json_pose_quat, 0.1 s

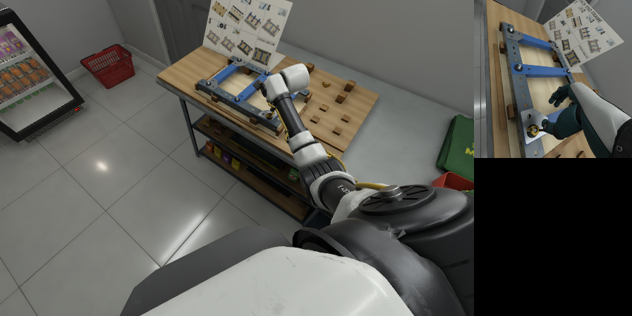R 565 -433 107, 0 0 -100, 95 -32 0, 37, tips 19 24 124, 24 76 125, 6 77 126, -10 40 66, -21 39 60. Base. Head -26 57. Camera 56 -34 709, 48 -23 -84, -44 -90 0
{"arm": {"position": [0.565, -0.433, 0.107], "rotation": [0.001, -0.811, -0.584, -0.002], "gripper": 0.037, "thumb": [0.019, 0.024, 0.124], "index": [0.024, 0.076, 0.125], "middle": [0.006, 0.077, 0.126], "ring": [-0.010, 0.040, 0.066], "little": [-0.021, 0.039, 0.060]}, "base": [0.000, 0.000, 0.000], "head": [-0.451, 1.001]}

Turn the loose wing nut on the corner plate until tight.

{"arm": {"position": [0.549, -0.429, 0.105], "rotation": [0.000, -0.788, -0.616, 0.002], "gripper": 0.040, "thumb": [0.012, 0.021, 0.124], "middle": [0.006, 0.077, 0.125], "little": [-0.021, 0.040, 0.060]}}
